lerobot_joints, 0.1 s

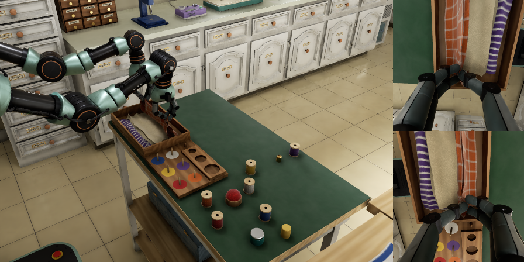R joints 48 -12 59 1 -106 9, 634 -98 107, 0 15 -99, 100 -1 0, 0, tips 0 8 141, 12 20 145, -12 21 145. L joints 52 -13 52 1 -102 10, 648 84 106, 0 -16 -99, -100 1 0, 0, tips 0 7 146, 12 -5 147, -12 -4 147. Torso joints 734. Base. Camera 117 -1151 827, 44 70 -56, 84 -55 -2
{"right_j1.pos": 47.6, "right_j2.pos": -11.8, "right_j3.pos": 59.5, "right_j4.pos": 0.7, "right_j5.pos": -106.0, "right_j6.pos": 9.4, "right_grip.pos": 0, "right_thumb_x.pos": 0.0, "right_thumb_y.pos": 8.1, "right_thumb_z.pos": 140.7, "right_index_x.pos": 11.5, "right_index_y.pos": 19.8, "right_index_z.pos": 145.4, "right_middle_x.pos": -11.5, "right_middle_y.pos": 20.9, "right_middle_z.pos": 145.2, "left_j1.pos": 51.7, "left_j2.pos": -12.6, "left_j3.pos": 51.6, "left_j4.pos": 1.0, "left_j5.pos": -102.3, "left_j6.pos": 9.6, "left_grip.pos": 0, "left_thumb_x.pos": 0.0, "left_thumb_y.pos": 6.9, "left_thumb_z.pos": 146.3, "left_index_x.pos": 11.5, "left_index_y.pos": -5.3, "left_index_z.pos": 147.2, "left_middle_x.pos": -11.5, "left_middle_y.pos": -4.3, "left_middle_z.pos": 147.4, "t1.pos": 734.2, "forward.pos": 0.0, "left.pos": 0.0, "turn_left.pos": 0.0}

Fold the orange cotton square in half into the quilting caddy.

{"right_j1.pos": 47.7, "right_j2.pos": -11.8, "right_j3.pos": 59.4, "right_j4.pos": 0.7, "right_j5.pos": -105.9, "right_j6.pos": 9.4, "right_grip.pos": 0, "right_thumb_x.pos": 0.0, "right_thumb_y.pos": 20.8, "right_thumb_z.pos": 131.9, "right_index_x.pos": 11.5, "right_index_y.pos": 5.8, "right_index_z.pos": 140.2, "right_middle_x.pos": -11.5, "right_middle_y.pos": 8.8, "right_middle_z.pos": 141.0, "left_j1.pos": 51.8, "left_j2.pos": -12.5, "left_j3.pos": 51.5, "left_j4.pos": 1.1, "left_j5.pos": -102.3, "left_j6.pos": 9.6, "left_grip.pos": 0, "left_thumb_x.pos": 0.0, "left_thumb_y.pos": -19.5, "left_thumb_z.pos": 130.5, "left_index_x.pos": 11.5, "left_index_y.pos": 15.3, "left_index_z.pos": 136.5, "left_middle_x.pos": -11.5, "left_middle_y.pos": 17.7, "left_middle_z.pos": 135.6, "t1.pos": 734.2, "forward.pos": -2.5, "left.pos": 0.0, "turn_left.pos": 0.0}
